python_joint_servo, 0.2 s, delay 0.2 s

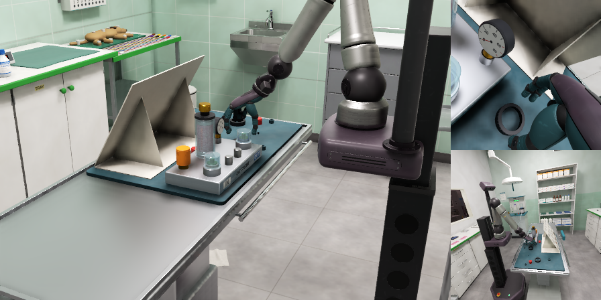R joints 53 26 36 133 -30 -7 -2, 432 -66 63, 0 0 -100, 99 14 0, 66, tips 15 6 125, 24 87 126, 6 87 125, -10 40 66, -21 39 60. Torso joints 740. Base. Camera -77 1448 635, 32 -87 -37, -94 -35 0
arm.servo_j([0.930, 0.454, 0.634, 2.321, -0.519, -0.130, -0.026])
arm.gripper.move(0.066)
arm.move_thumb(0.015, 0.006, 0.125)
arm.move_index(0.024, 0.087, 0.126)
arm.move_middle(0.006, 0.087, 0.125)
arm.move_ring(-0.010, 0.040, 0.066)
arm.move_little(-0.021, 0.039, 0.060)
torso.move(0.740)
base.move(0.000, 0.000, 0.000)

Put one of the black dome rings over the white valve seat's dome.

arm.servo_j([0.757, 0.536, 0.443, 2.328, -0.449, -0.265, -0.106])
arm.move_ring(-0.010, 0.040, 0.065)
